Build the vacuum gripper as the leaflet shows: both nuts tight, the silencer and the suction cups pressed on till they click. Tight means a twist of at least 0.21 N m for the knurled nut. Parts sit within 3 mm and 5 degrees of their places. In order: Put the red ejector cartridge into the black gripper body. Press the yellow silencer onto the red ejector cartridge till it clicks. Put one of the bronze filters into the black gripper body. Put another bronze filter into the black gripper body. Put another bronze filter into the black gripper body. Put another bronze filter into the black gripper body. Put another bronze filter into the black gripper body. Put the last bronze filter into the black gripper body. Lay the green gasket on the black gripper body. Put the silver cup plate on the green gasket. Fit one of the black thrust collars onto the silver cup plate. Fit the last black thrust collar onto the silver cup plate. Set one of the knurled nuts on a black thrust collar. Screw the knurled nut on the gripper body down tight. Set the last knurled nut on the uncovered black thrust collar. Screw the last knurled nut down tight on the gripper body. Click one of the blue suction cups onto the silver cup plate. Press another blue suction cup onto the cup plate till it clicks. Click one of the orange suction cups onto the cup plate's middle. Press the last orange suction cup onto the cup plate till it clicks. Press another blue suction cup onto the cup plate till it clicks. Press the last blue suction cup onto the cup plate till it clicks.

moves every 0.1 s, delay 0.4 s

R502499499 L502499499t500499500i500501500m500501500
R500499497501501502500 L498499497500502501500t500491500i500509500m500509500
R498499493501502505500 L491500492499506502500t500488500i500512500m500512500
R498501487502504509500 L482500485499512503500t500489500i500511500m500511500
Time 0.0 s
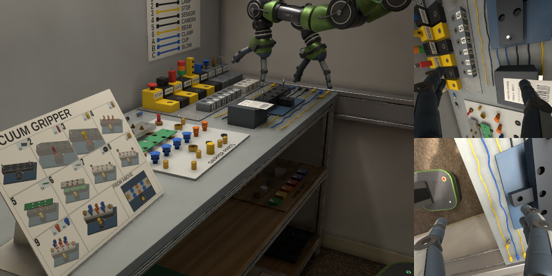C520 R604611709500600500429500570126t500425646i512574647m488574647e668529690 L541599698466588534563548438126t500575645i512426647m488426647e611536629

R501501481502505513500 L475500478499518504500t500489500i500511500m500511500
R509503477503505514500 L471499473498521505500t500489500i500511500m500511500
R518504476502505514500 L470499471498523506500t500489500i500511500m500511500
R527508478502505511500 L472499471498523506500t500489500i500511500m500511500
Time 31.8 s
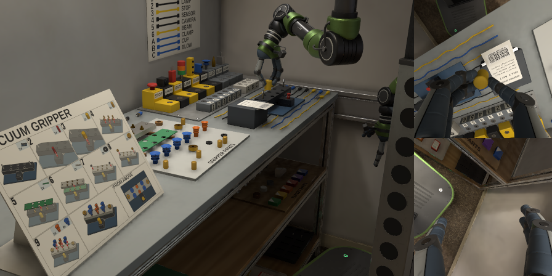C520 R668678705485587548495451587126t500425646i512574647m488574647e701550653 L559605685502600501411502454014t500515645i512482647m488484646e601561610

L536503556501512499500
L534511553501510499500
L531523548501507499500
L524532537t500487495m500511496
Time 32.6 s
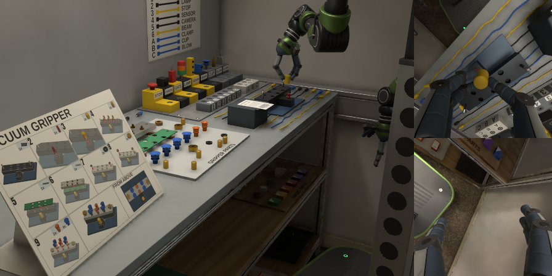C520 R668678705485587547495451587126t500425646i512574647m488574647e701550653 L580608721503600500403503476014t500515645i512482647m488484646e600557639

Lt500492497i500511496m500508497
hold
hold
hold
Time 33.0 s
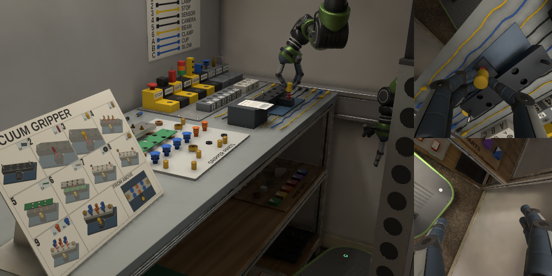C520 R668678705485587547495451587126t500425646i512574647m488574647e701550653 L584618727503600501403503478014t500515645i512482647m488484646e601555644

hold
hold
hold
L500500498
hold
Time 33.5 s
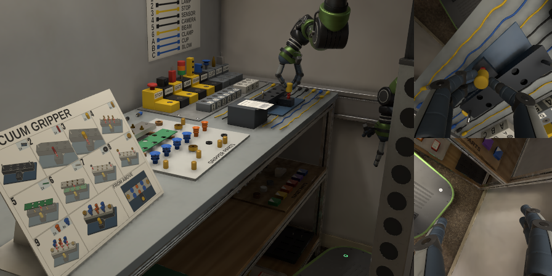C520 R668678705485587547495451587126t500425646i512574647m488574647e701550653 L584618727503600501403503478015t500516645i512482646m488485646e601555644

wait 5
L500500499500500498500
L499500499501500496500
L499501500502500495500
L499503500
L500504500501500498500
L500505500
L500506499
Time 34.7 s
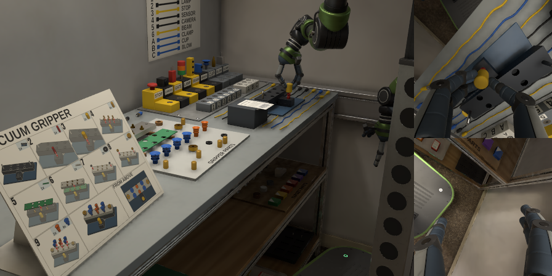C520 R668678705485587547495451587126t500425646i512574647m488574647e701550653 L584619727504600501403505478015t500516645i512482646m488485646e600555644

L500507499
L500507499
L500506499
L500506499
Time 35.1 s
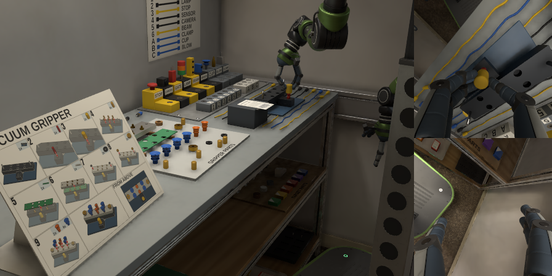C520 R668678705485587547495451587126t500425646i512574647m488574647e701550653 L583620727508600503403508478015t500516645i512482646m488485646e600555643

L500507499
L500507499
L500507499
L500506499
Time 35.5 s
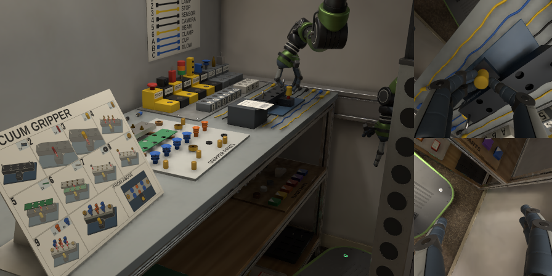C520 R668678705485587547495451587126t500425646i512574647m488574647e701550653 L583622727508600503403508478015t500516645i512482646m488485646e600555644

L500506499
L500505500
Li500511496
L500503499t500489497i500512496m500509497
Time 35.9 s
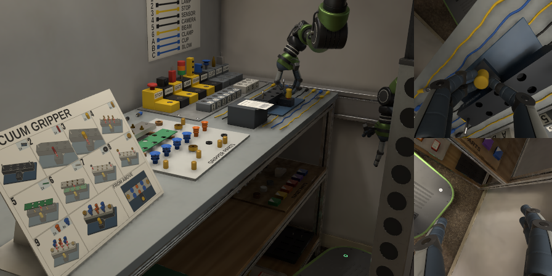C520 R668678705485587547495451587126t500425646i512574647m488574647e701550653 L583625727508600503403508478015t500516645i512482646m488485646e600555644

Lt500487496i500513496m500510497
Li500514495
Lt500487495m500510496
Lt500490496i500511496m500508497
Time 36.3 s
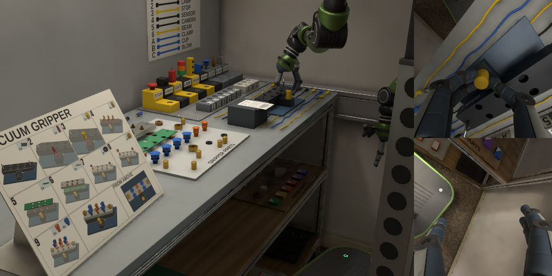C520 R668678705485587547495451587126t500425646i512574647m488574647e701550653 L583626727508600503403508478014t500516645i512483646m488485646e600555644

L500501499t500497499i500504499m500503499
L500499499t500501500i500499500m500499500
Lt500502500i500498500m500498500
Lt500503500i500497500m500497500
Lt500504500i500496500m500496500
L500497499t500507500i500494500m500493500
L500487499i500496500m500495500
L499475498t500499500i500504500m500501500
L492462494t500495499i500503500
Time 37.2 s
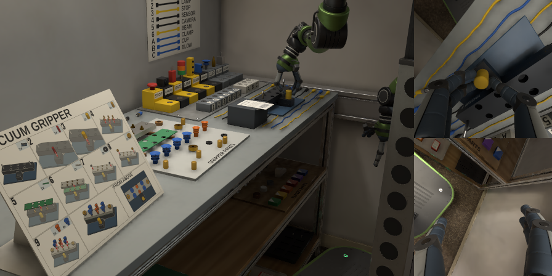C520 R668678705485587547495451587126t500425646i512574647m488574647e701550653 L583626727508600503403508478020t500518645i512480646m488482646e600555644

L482456488t500497500i500502500m500502500
L467462479t500498500i500501500m500501500
L454474472t500493498i500506499m500505499
L446487466t500499500i500501500m500501500
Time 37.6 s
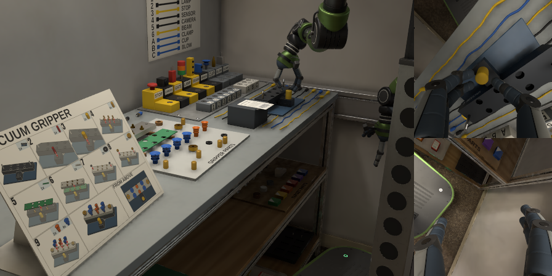C520 R668678705485587547495451587126t500425646i512574647m488574647e701550653 L583621727508600503403508478027t500522645i512477646m488479646e600555644

L443494465t500494498i500505499m500505499
L442498465499500501500t500503502i500500501m500499501
L442499465t500503501
L442499465
